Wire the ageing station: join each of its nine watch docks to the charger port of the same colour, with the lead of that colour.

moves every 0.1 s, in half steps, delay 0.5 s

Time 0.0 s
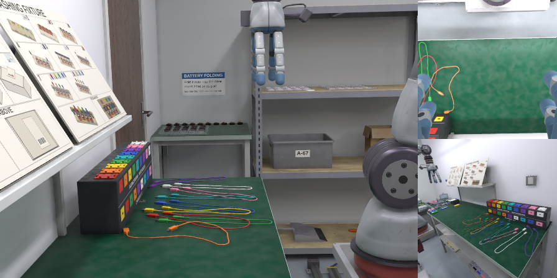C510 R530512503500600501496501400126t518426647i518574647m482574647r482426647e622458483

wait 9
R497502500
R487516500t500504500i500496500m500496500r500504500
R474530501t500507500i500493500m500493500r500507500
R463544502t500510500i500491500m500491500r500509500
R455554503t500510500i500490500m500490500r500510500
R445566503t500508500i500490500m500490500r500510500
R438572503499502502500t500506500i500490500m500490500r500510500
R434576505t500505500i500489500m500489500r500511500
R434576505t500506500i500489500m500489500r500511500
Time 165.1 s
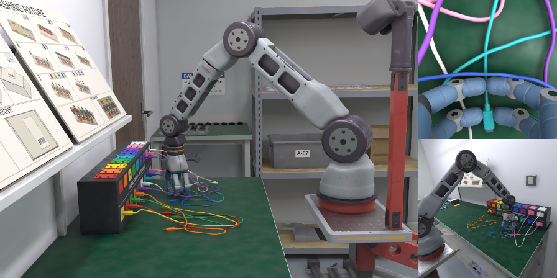C510 R473620659502600502538500407000t518492631i518506631m482513630r482487630e529489627

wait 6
R491494496
R482480491
R480458490500508500500t500518486
R484440491499516502500
R488424486499524502500
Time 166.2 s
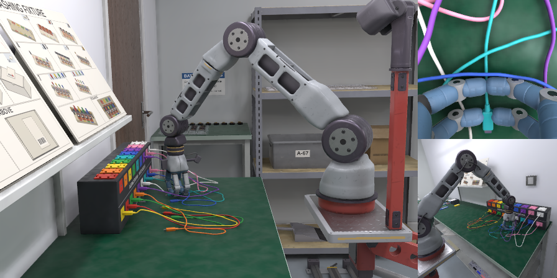C510 R473620659502600501537500407000t518493630i518505630m482512629r482488629e529489627

R490420477499532502500i500473477m500474481
R489424462499534502500
R484434448499534502500
R481446445499530502500
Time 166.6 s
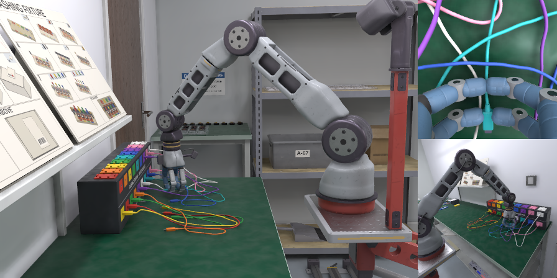C510 R469614658502600501534500406000t518493630i518505630m482512629r482488630e529488625

R479458451499526502500
R477472465
R475486476500504500500
R484496488
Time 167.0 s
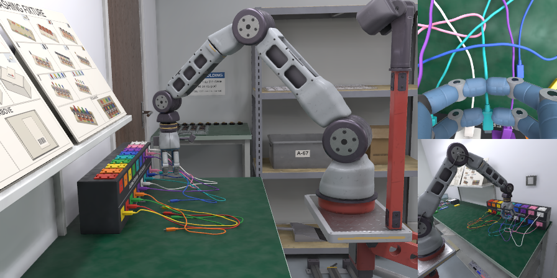C510 R467598651501600500511500401000t518493630i518505631m482512629r482488630e535481620

hold
hold
hold
hold
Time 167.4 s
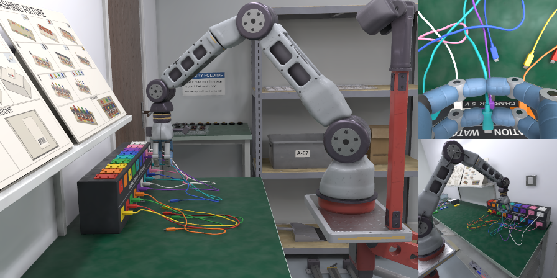C510 R462589642500600500497500400000t518493630i518505631m482512629r482488630e537477613

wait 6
R483496502500502500500
R468494503
R466500502
R473504499
R479508501
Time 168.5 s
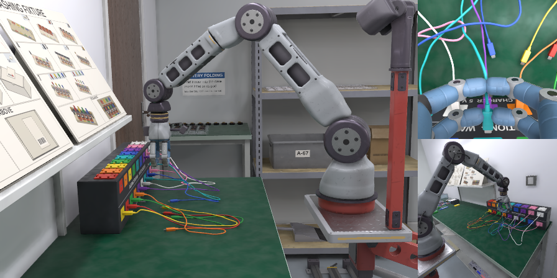C510 R461589641500600500496500400000t518493630i518505631m482512629r482488630e536478613

R482508501
R484504501
R484498501
R484496501
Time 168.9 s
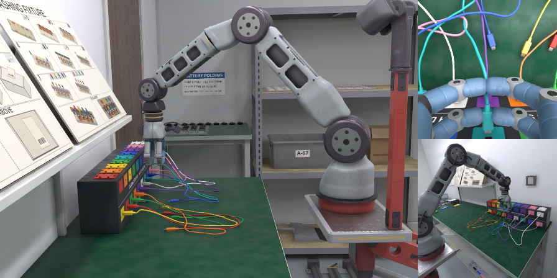C510 R456589642500600500496500400000t518493630i518505630m482512629r482488630e533480613

R480496500
hold
hold
R489496502r500526481
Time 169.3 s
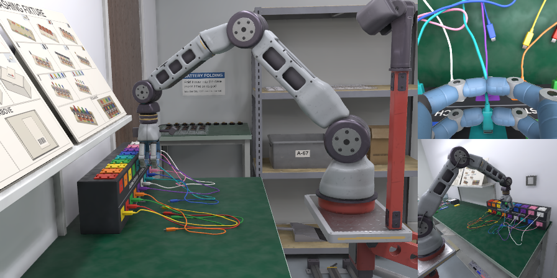C510 R452590642500600500495500400000t518493630i518505631m482512629r482488630e530483614

hold
Rm500475482
R494496501t500511491i500482485m500482488r500518488
R500496500t500496498i500501496m500498497r500503497
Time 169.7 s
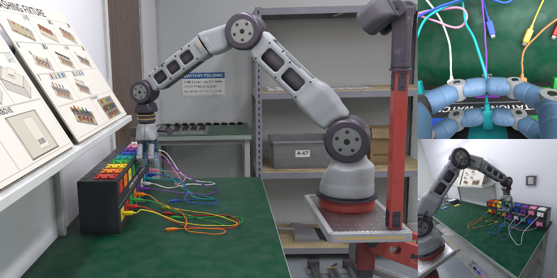C510 R450590642501600500495500400000t518493630i518505631m482511629r482489629e529484614

Rt500486500i500515500m500509501r500491501
Rt500485501i500518501m500512501r500489501
Ri500515502m500511501r500489501
R502498501t500496501i500506501m500505501r500495501
R507488500m500501500r500499500
R518478499t500501500m500499500
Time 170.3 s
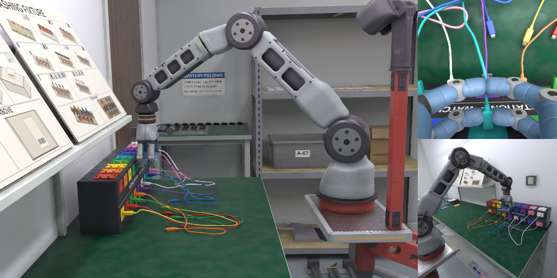C510 R450590642500600500495500400000t518492630i518505630m482511629r482488630e529483614

R537478498500494500500
R555488497500486500500
R568504496500476500500
R575520494500468500500
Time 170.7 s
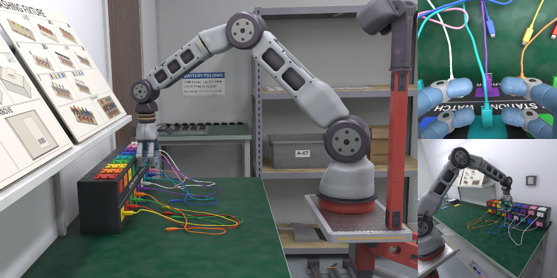C510 R450590642500600500495500400029t518477631i518522631m482523630r482477631e529483614

R570532493500466500500
R562536494500470500500
R542542497500476497500
R524538498501484498500
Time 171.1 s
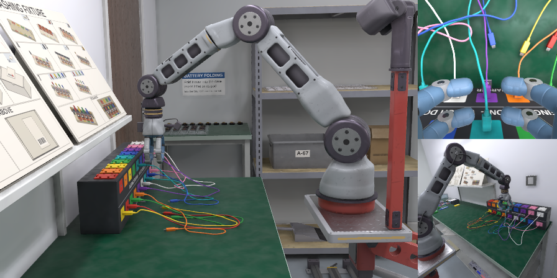C510 R458586641500600500500500400028t518478631i518522631m482522631r482477631e536478613

R508526499500492500500
hold
hold
hold
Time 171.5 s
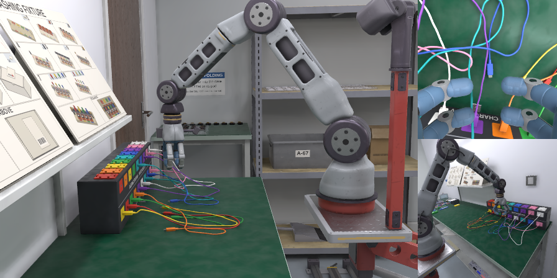C510 R472592640499600500524500403028t518478631i518522631m482522631r482477631e543473612

hold
R495510484500502500500t500501500i500498500m500498500r500502500
R490524467500506500500m500499500
R485540456500508500500t500504498i500493497m500493497r500507497
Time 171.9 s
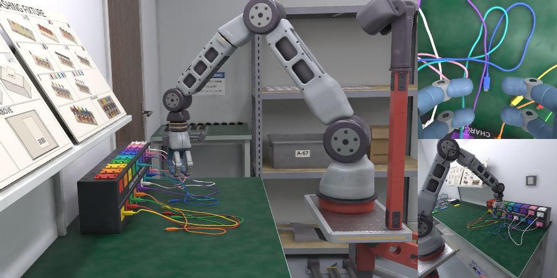C510 R476597640500600500531500405028t518478631i518522631m482522631r482477631e542473612

R486550459500508500500t500501500i500498500m500499500r500501500
R492560471500508500500t500500499i500499500m500499500r500501500
R497564488500506500500t500505498i500491497m500492497r500509497
R498558496t500500501i500500501m500500501r500500501
R498544503t500501500i500498499m500498500r500502500
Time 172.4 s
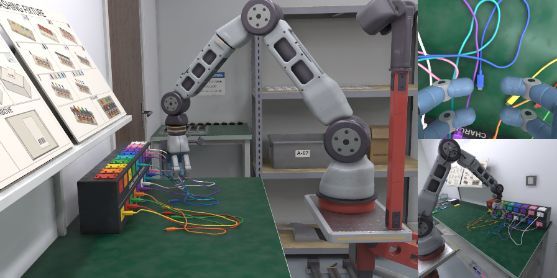C510 R474600635500600500528500404025t518479631i518520631m482521630r482479630e541474611

R497524518t500499501i500504502m500504502r500496502
R492508534i500503501m500502501
R489500542
R490500540
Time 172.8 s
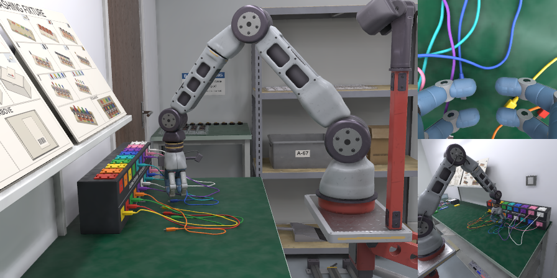C510 R472613630500600500524500403015t518483629i518514629m482515628r482485628e533479610

R496506525
R504512508
R515510504
R524504505
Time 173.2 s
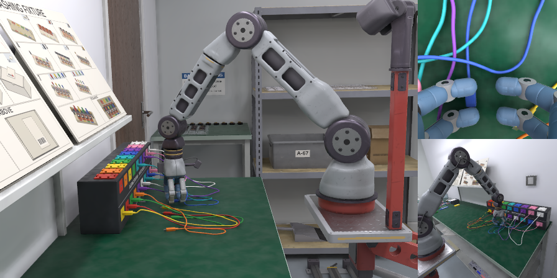C510 R471618635500600500524500403019t518482630i518517630m482517630r482483630e529483613

R528502506
R526502505t500500501r500499501
R518500503
R507500500
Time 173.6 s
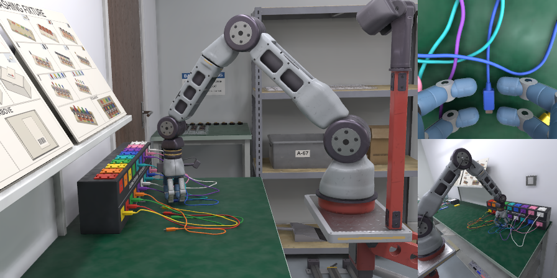C510 R471619639500600500524500403020t518482630i518518630m482518630r482482630e528485616

hold
hold
R498502499
R496502499
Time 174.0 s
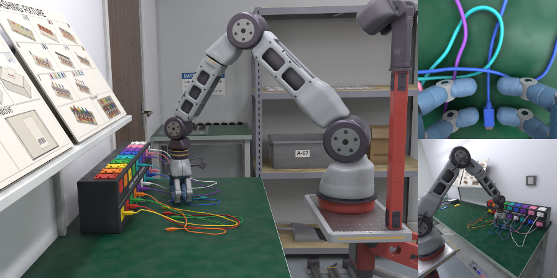C510 R476620640500600500524500403020t518482631i518518630m482518630r482482631e531483617

R496502499500500497500t500500499
R498502499501500496500
R498504499501500496500
R500506500t500502500i500498500m500499500r500502500
R500508500t500505500i500495500m500495500r500505500
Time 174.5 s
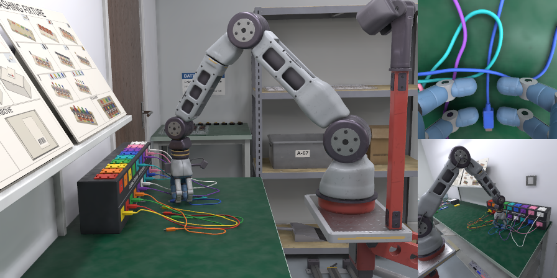C510 R476620640500600500524500403020t518482631i518518630m482518630r482482631e531483617

R500510500
Rt500504500i500495500r500504500
Rt500503500i500495500m500496501r500504501
Rt500503500i500495500m500496501r500504501
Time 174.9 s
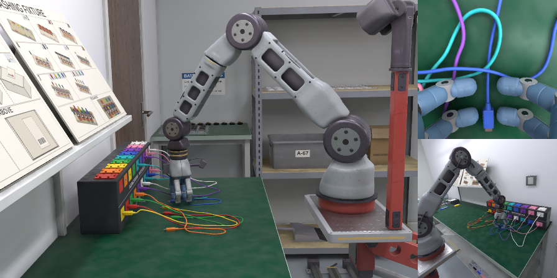C510 R476620640503600501524500403020t518482630i518518630m482518630r482482630e530484617

Rt500503500i500495500m500496501r500504501
Rt500504500i500495500m500500501r500500501
Rt500504500i500495500r500499500
Rt500504500i500495500
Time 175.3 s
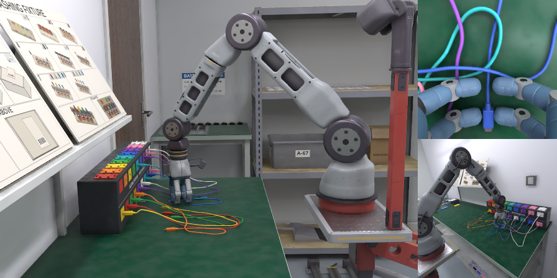C510 R476620640502600501524500403010t518487630i518513630m482514630r482486630e530484617

Rt500504500i500495500
Ri500495500
Rt500500499i500497499
Rt500507495i500489493m500489495r500510495
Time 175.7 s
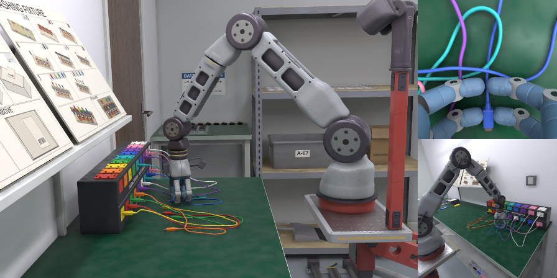C510 R476620640502600500524500403000t518491631i518507631m482514630r482487630e530484617

Rt500513490i500479484m500480487r500520487
Rt500519486i500473477m500474481r500526481
Rt500518486
hold
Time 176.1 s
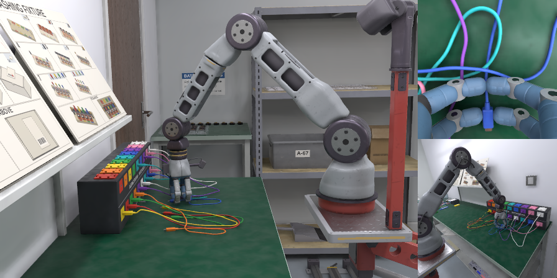C510 R476620640503600501524500403000t518492631i518506631m482514631r482486630e530484617

hold
R492492497
R484474495
R482450497500502500500
R488432499499506502500
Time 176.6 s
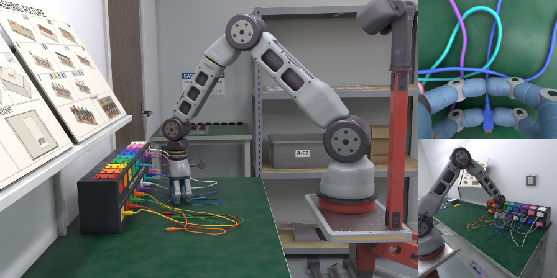C510 R476620640503600501524500403000t518493630i518505630m482512629r482488629e530484617

R494414498499512502500
R497402500499516502500
R495398506499520502500
R490404520499520502500
R476430545499520502500
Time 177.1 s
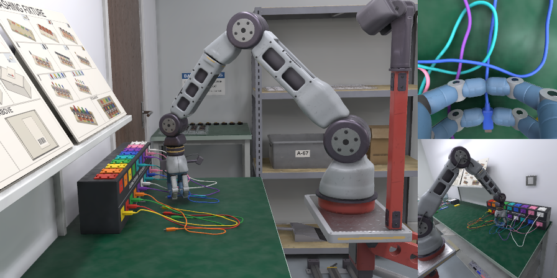C510 R473615639503600501523500403000t518493630i518505630m482512629r482488629e531482616

R464460568499518502500
R460492573500514500500
R461510561500512500500
R465524539
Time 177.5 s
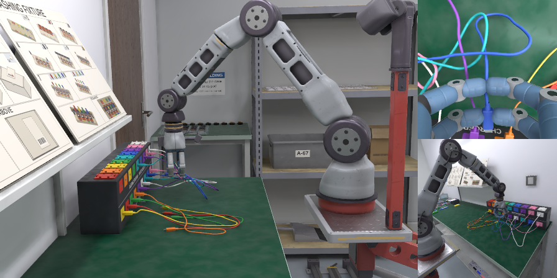C510 R472595639501600500512500401000t518493630i518505630m482512629r482488629e541474612

R475526519
R488518506
R496506502
hold
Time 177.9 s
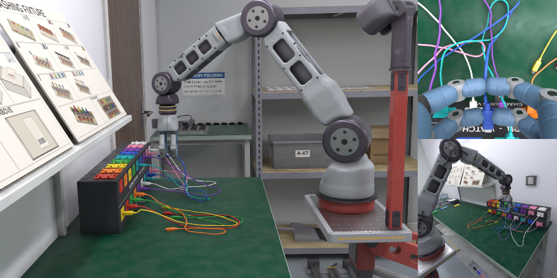C510 R466585652500600499499499400000t518493630i518505630m482512629r482488629e540476617

hold
R484500501
R469498501
R467500500
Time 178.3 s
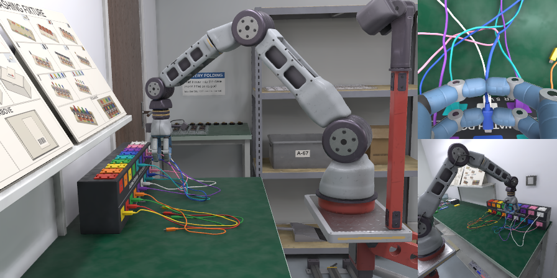C510 R461589657500600499496499400000t518493630i518505630m482512629r482488629e535481621

R474504501
R480508500
R483510499
R487502500
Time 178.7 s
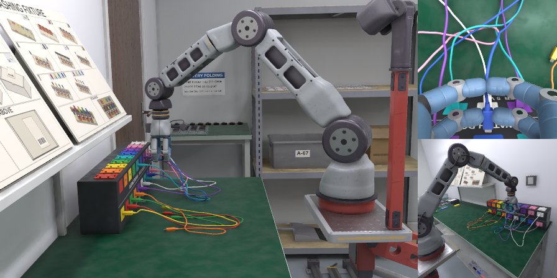C510 R459589657500600499496499400000t518493630i518505630m482512629r482488629e534482621

R487498500
R486496502
R484498501
R482498501t500518486m500476483
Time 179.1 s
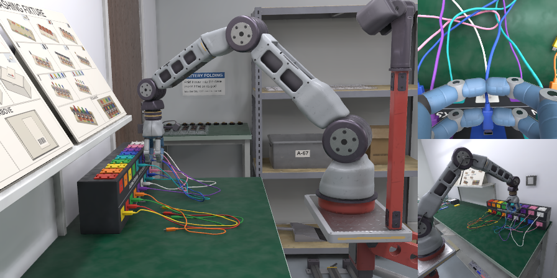C510 R454590658500600499496499400000t518493630i518505630m482512629r482488629e530486622

R479498501
Rr500525483
hold
hold
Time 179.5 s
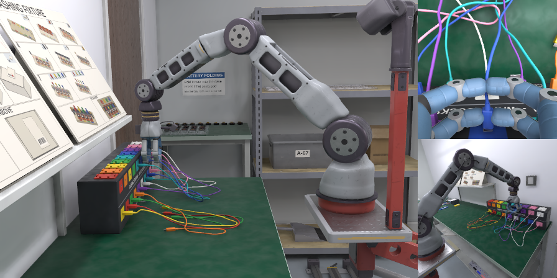C510 R452590658501600499496499400000t518493630i518505630m482511628r482488629e529487622

R493496500t500515488i500476481m500478486r500522486
R498496499t500504494i500491491m500490494r500510494
Rt500491500i500510499m500505501r500495501
R497498500t500486501i500517501m500511502r500490502
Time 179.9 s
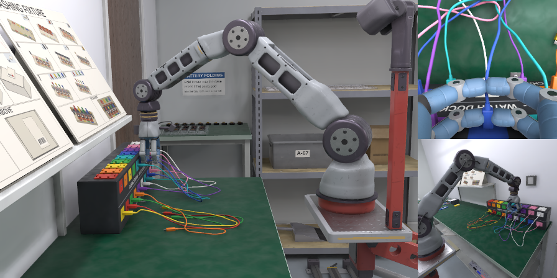C510 R451590658501600499496499400000t518493630i518505630m482511628r482489628e528488622

Rt501486502i500519502m500512502r500489502
R503498500t500493501i500511501r500492501
R508486499t500498500i500503500m500503500r500497500
R515474494
